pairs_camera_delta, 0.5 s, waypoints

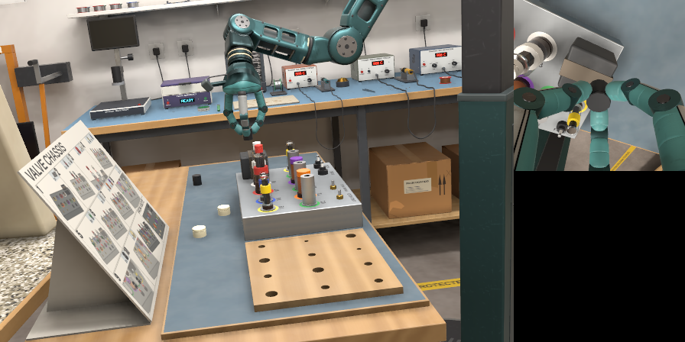R -25 -101 1437, 9 96 27, 2 -27 96, 17, tips 0 -17 151, 14 8 152, -15 9 152. Base. Camera 452, -10 -96 -26

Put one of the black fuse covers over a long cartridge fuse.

position x=+159 y=+10 z=-55 rotation rx=-2.6 ry=-24.4 rz=-7.1 grip=-15 thumb thumb_x=+0 thumb_y=+11 thumb_z=-5 index index_x=-15 index_y=-8 index_z=-8 middle middle_x=+15 middle_y=-10 middle_z=-9 | base forward=+0 left=+0 turn_left=+0.0
